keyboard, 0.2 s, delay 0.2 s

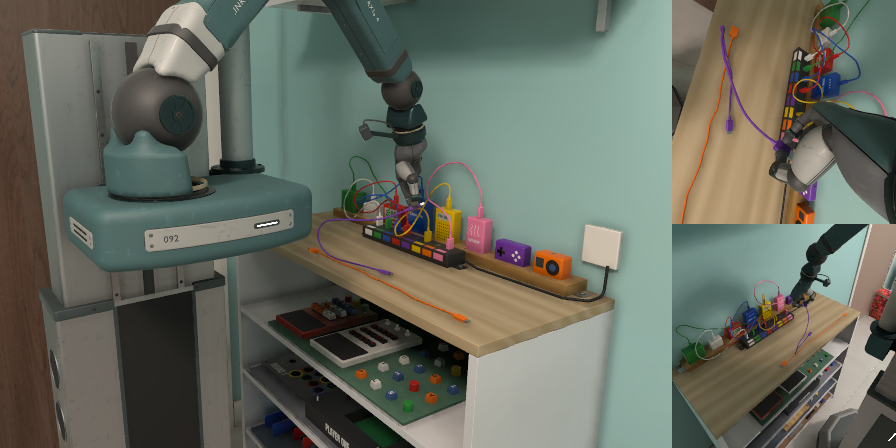R 160 246 1113, 22 88 -43, 7 43 90, 4, tips 18 33 106, 18 60 108, 7 45 63. Base. Camera 376, 0 24 97, 100 -1 0

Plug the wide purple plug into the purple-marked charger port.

> d11 f6 s1 i3 e7 x4
